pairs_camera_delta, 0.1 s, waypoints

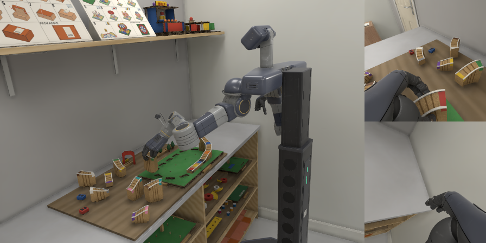R 553 -73 2050, 8 96 28, -29 -25 93, 96, tips 15 -12 123, 21 106 124, 4 106 125, -13 107 122, -28 104 102. L -169 178 1508, -24 80 55, 69 -26 68, 31, tips 14 -24 124, 23 -69 125, 6 -70 125, -10 -43 56, -22 -42 51. Base. Camera 725, -8 -96 -28

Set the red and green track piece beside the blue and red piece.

R: position x=+0 y=+0 z=+1 rotation rx=-0.1 ry=-0.5 rz=+0.0 | L: position x=-7 y=-12 z=+40 rotation rx=+1.3 ry=+12.9 rz=+4.1 grip=-14 thumb thumb_x=+2 thumb_y=-13 thumb_z=-3 index index_x=-1 index_y=+7 index_z=-1 middle middle_x=+0 middle_y=+6 middle_z=-1 ring ring_x=+0 ring_y=+0 ring_z=+0 little little_x=+1 little_y=+1 little_z=+1 | base forward=+0 left=+0 turn_left=+0.0
